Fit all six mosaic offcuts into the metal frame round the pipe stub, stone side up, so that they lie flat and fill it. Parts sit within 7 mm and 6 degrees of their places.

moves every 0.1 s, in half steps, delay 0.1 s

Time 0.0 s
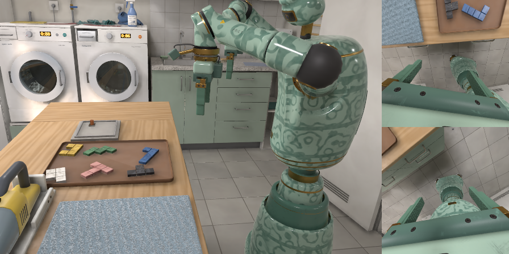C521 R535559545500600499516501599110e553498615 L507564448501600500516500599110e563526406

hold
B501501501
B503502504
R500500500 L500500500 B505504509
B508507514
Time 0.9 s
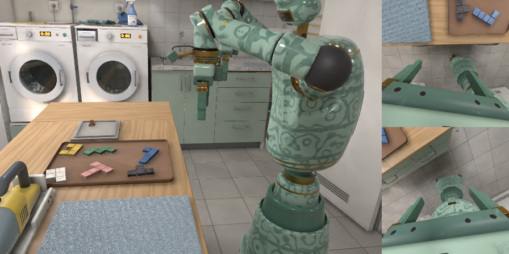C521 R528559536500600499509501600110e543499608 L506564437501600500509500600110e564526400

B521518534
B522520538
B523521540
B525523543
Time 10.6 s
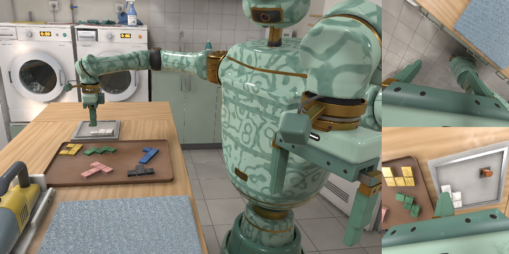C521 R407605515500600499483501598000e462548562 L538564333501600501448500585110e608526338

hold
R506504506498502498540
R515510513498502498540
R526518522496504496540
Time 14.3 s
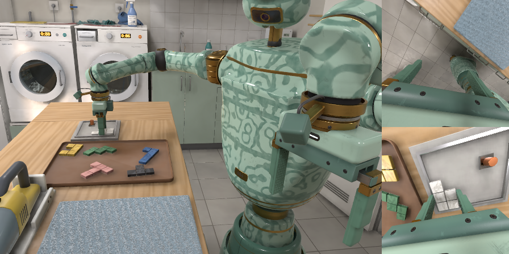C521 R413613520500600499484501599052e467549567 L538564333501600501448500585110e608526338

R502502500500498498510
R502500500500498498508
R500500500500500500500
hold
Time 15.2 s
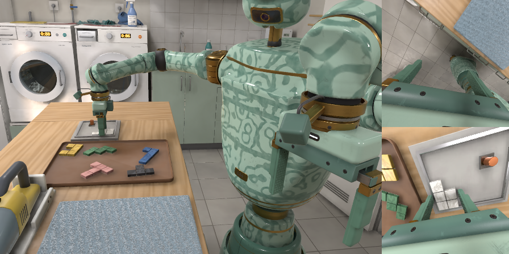C521 R413613520500600499483501599060e467549567 L538564333501600501448500585110e608526338

R495466486500502500534
R487470465500506500500
R477478440500510500500
R467488416500514500500
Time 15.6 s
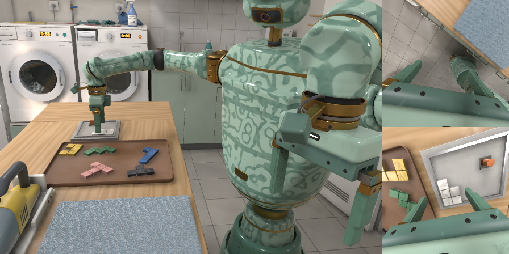C521 R411607515500600499486501599094e465549565 L538564333501600501448500585110e608526338

R462498403500516500500
R462508397500516500500
R462514401500516502500
R470518418500514502500
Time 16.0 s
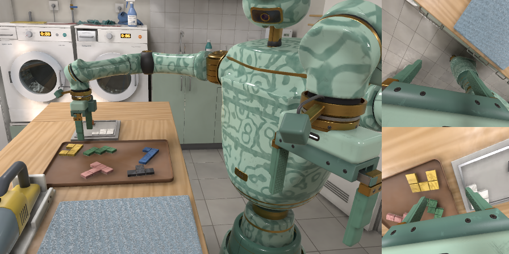C521 R404607494501600499498501600094e454550549 L538564333501600501448500585110e608526338

R477518440500510502500
R485518465500506502500
R493516485
R500512498
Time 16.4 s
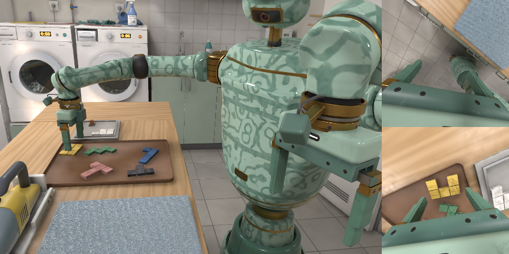C521 R399611483501600499504501600094e449552536 L538564333501600501448500585110e608526338

hold
hold
R500500500
hold
hold
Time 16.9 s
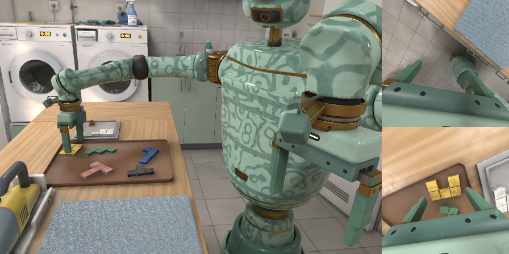C521 R399612483500600499504501600094e449553536 L538564333501600501448500585110e608526338

hold
R502502500
R502508500
R502510500
R500510500
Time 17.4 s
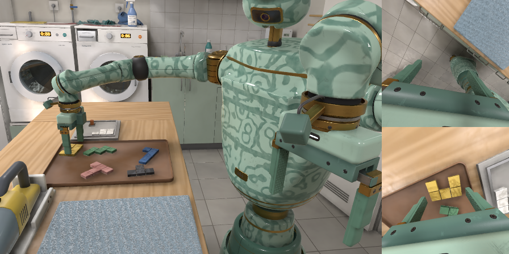C521 R399613483500600499504501600094e449553536 L538564333501600501448500585110e608526338

R500510500
R502510502e498496498
hold
hold
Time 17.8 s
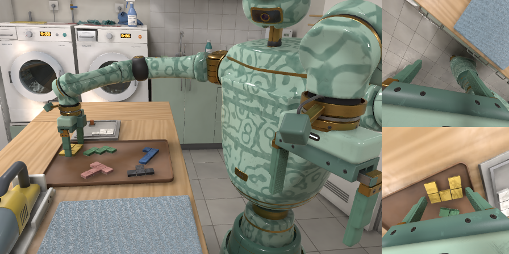C521 R399616483500600499504501600094e449553535 L538564333501600501448500585110e608526338

R500500500
R500500500500500500468
hold
hold
hold
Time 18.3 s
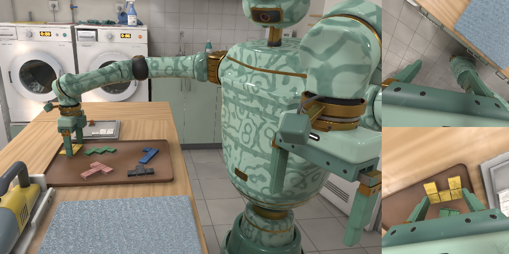C521 R399616483500600499504501600079e449553535 L538564333501600501448500585110e608526338

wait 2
R500488500
R500474504500498500500
R499458518500486500500
R499450540500470500500
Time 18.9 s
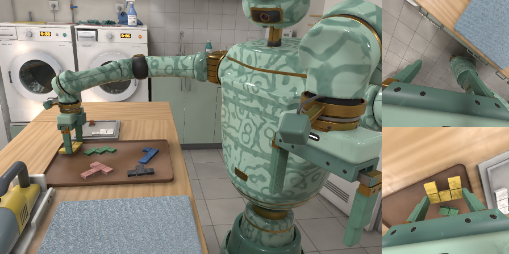C521 R399613483500600499503501600079e449552536 L538564333501600501448500585110e608526338

R496454575500444500500
R494466605500420500500
R492484625502402500500
R490494635502394498500
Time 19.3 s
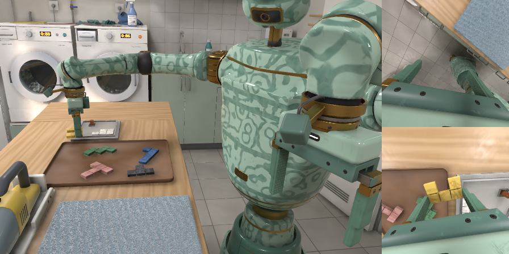C521 R398604500500600499458501591079e452550546 L538564333501600501448500585110e608526338

R491500639502390498500
R491502641500388500500
R490506635500392502500
R492512623500402502500
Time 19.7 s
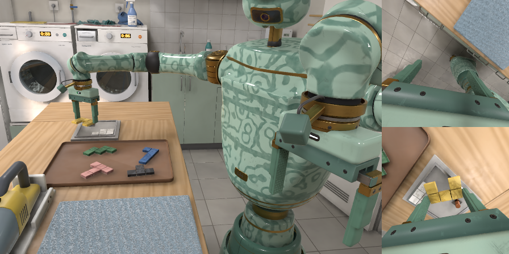C521 R396605529500600499406501533079e460551559 L538564333501600501448500585110e608526338

R493516595502424500500
R497516562502450500500
R499514532500472502500
R499512512
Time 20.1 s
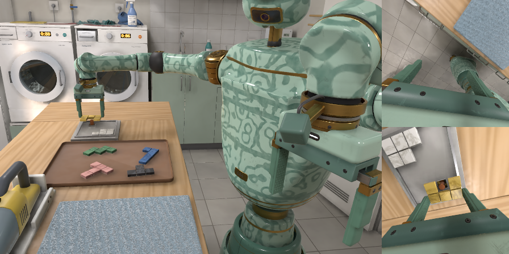C521 R395608547500600500401500486079e464552564 L538564333501600501448500585110e608526338

R500508502500498500500
hold
hold
hold
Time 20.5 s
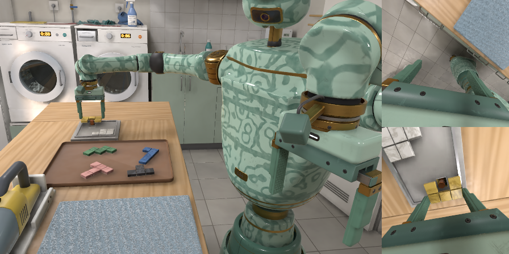C521 R394610548500600500401500483079e465552565 L538564333501600501448500585110e608526338

R502500500
R502504498
R504508500
R502510500
R502508500
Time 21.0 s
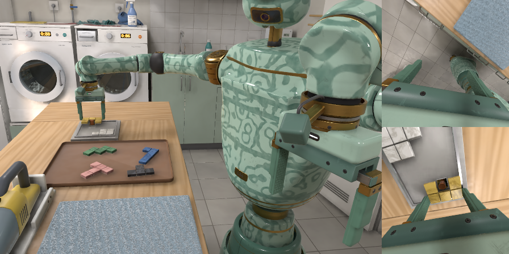C521 R395611548500600500401500483079e465552565 L538564333501600501448500585110e608526338

R500508500
R500508500
R502508500
R502506500
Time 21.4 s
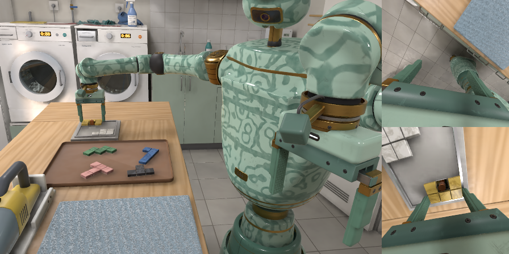C521 R395613547500600500401500483079e465553564 L538564333501600501448500585110e608526338

hold
R500500500500500502510
R500500500500500500509
hold
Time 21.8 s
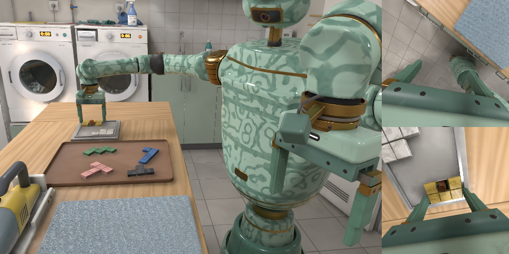C521 R395614548499600500401499483089e465553565 L538564333501600501448500585110e608526338

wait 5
R502502502
hold
R502502502500500500500
hold
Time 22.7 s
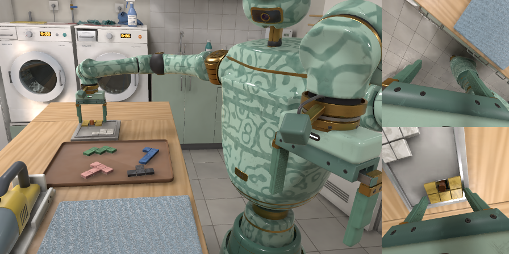C521 R395614548500600500401500483088e465553565 L538564333501600501448500585110e608526338

hold
R500494500
R500484500
R504472494500498500500
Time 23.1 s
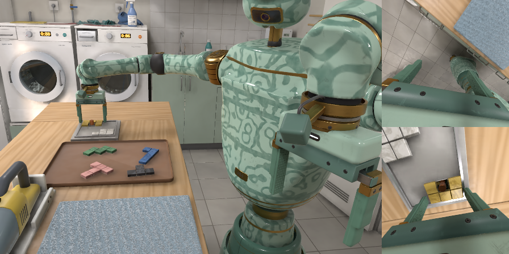C521 R395614548499600500401499483088e465553565 L538564333501600501448500585110e608526338

R509464485500492500478
R517468463500482500500
R527476438500474500500
R537488413500462500500
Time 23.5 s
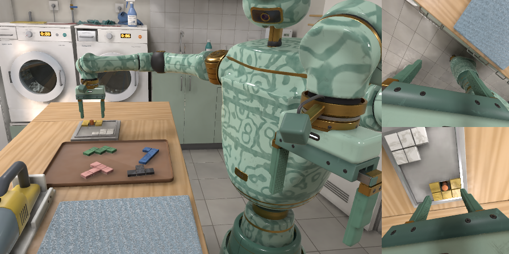C521 R397607544499600500403499477066e466551566 L538564333501600501448500585110e608526338

R546494398500454498500
R549500388500450498500e489500487
R551500386500450498500e482500479
R551500384498450500500
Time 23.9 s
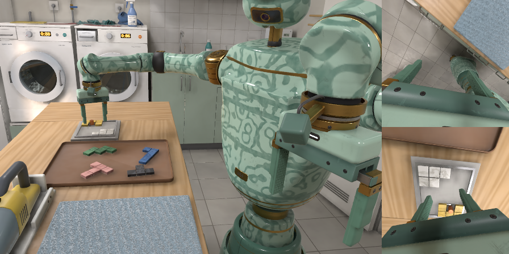C521 R405606524499600500414499449066e465551565 L538564333501600501448500585110e608526338

R551502384498450500500
R549508388500452498500
R546514394500454498500
R539520411498462498500
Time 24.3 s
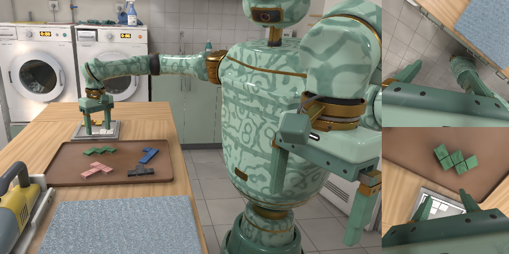C521 R416607500499600500438500422066e459553558 L538564333501600501448500585110e608526338

R529520436498472500500
R517518463498484500500
R509516483500492500500
R502510496
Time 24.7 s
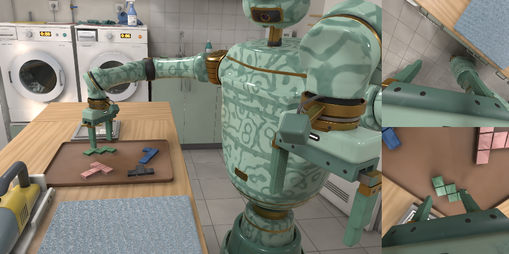C521 R422611485500600500456499410066e455557550 L538564333501600501448500585110e608526338

R500506500
hold
hold
hold
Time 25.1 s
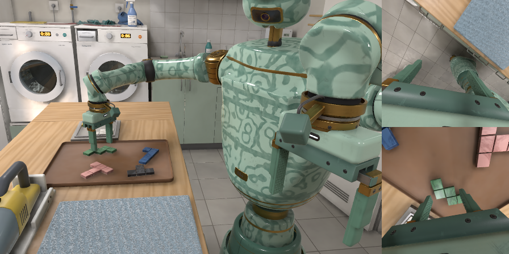C521 R422612485500600500457500410066e455558549 L538564333501600501448500585110e608526338

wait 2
R502502502
R502506502
R502510500
R500510500
R500510500
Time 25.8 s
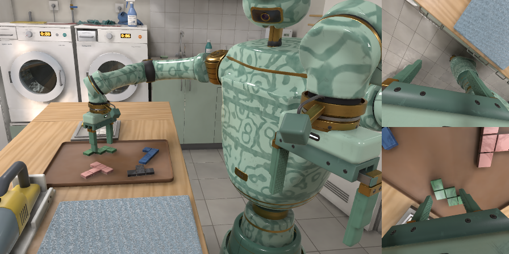C521 R422614485500600500457500410066e455558549 L538564333501600501448500585110e608526338

R500508500
R502506500
hold
hold
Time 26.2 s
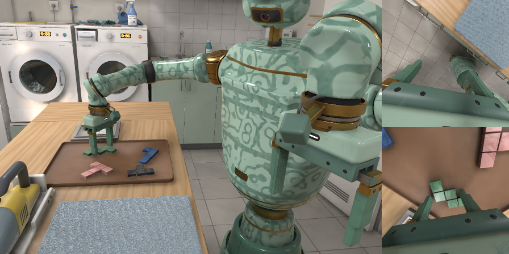C521 R422616485500600500457500410066e455559549 L538564333501600501448500585110e608526338

R500500502498500500469
hold
R500500500500500500500
hold
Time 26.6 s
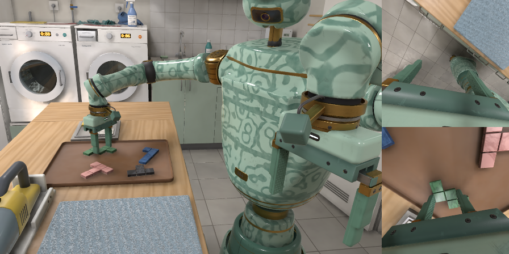C521 R422616485500600499457499410052e455559550 L538564333501600501448500585110e608526338

hold
hold
R500488502
R500476502500504500500
R496458506500514500500
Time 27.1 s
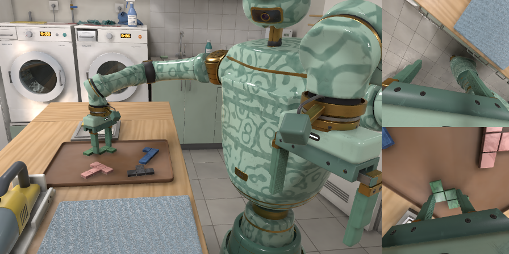C521 R422615485500600499457499410052e455559549 L538564333501600501448500585110e608526338

R491450513500528500500
R484456525500554500500
R475466538500580500500
R471482544500596500500
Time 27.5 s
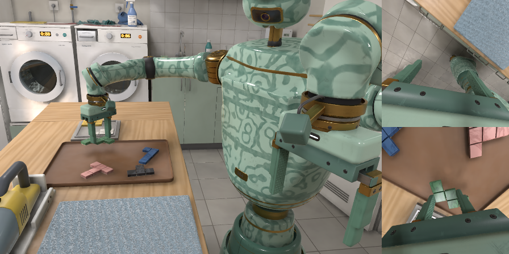C521 R420606488499600499438499422052e456555551 L538564333501600501448500585110e608526338

R468492549500604500500
R468498549500606500500
R466500551502608500500
R468500549500608500500
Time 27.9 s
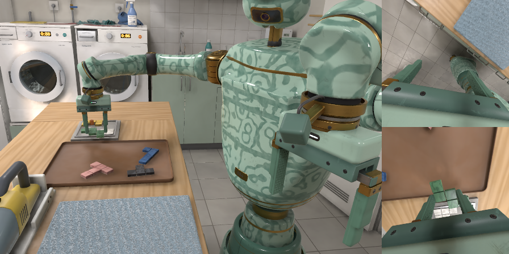C521 R414604497500600499401500483052e458552555 L538564333501600501448500585110e608526338

R468498549500608500500
R468498549500608500500
R468502549500608500500e505488508
R470506547500602502500e502490506
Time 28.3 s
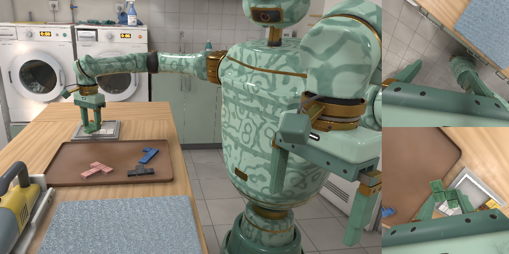C521 R407604508500600499419501558052e459550557 L538564333501600501448500585110e608526338

R471510542500594502500e502494504
R478516532500572500500
R486516523500550500500
R493514513500524500500
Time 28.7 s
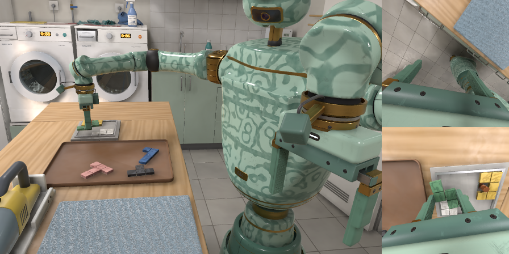C521 R401607516500600499472501596052e459549558 L538564333501600501448500585110e608525338

R498512504500508502500
R500508500
R500502500500500500500
R500500500
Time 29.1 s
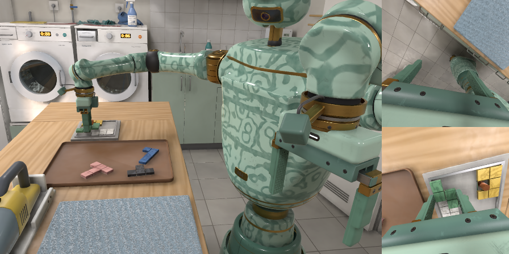C521 R400610517500600499483501598052e460550558 L538564333501600501448500585110e608525338

hold
hold
hold
R502500500
R504504500
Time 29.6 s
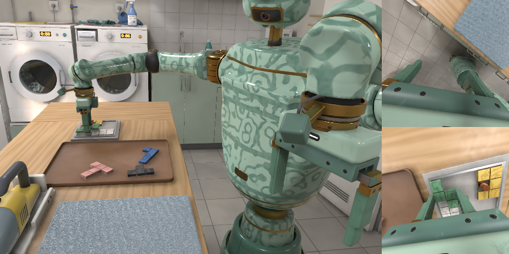C521 R400610517500600499483501598052e459550558 L538564333501600501448500585110e608525338

R504508500
R502510500
R500510500
R500508502
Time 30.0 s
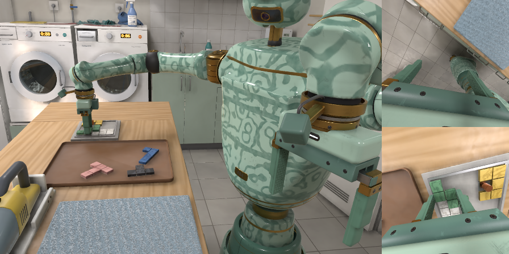C521 R400612517500600499483501598052e459550558 L538564333501600501448500585110e608525338

R502506502502500502500
R502506500
R500504500
R500502500
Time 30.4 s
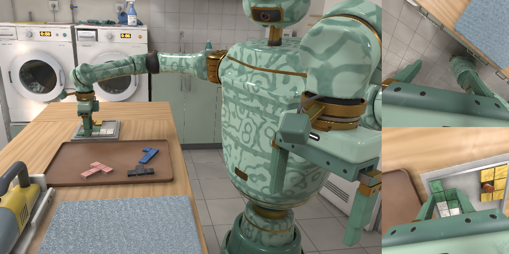C521 R400614517499600500483500599052e460551558 L538564333501600501448500585110e608525338

R500500500498500500510
R502500500498500500508
R502500500500500500500
hold
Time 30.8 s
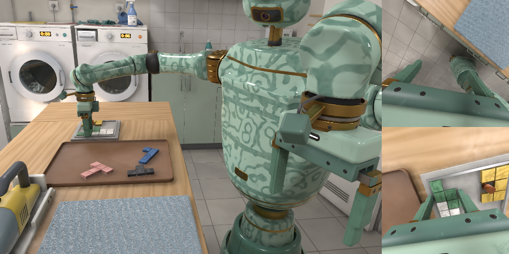C521 R400614517499600499483501599060e460551558 L538564333501600501448500585110e608525338

hold
hold
R500492502
R502482500
R506470496500498500500
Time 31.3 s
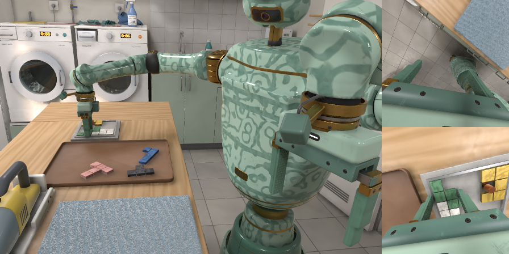C521 R400613517499600500483500598060e460551558 L538564333501600501448500585110e608525338

R515464489500492500480
R538468475500480500500
R563478457500470500500
R588488439500458500500
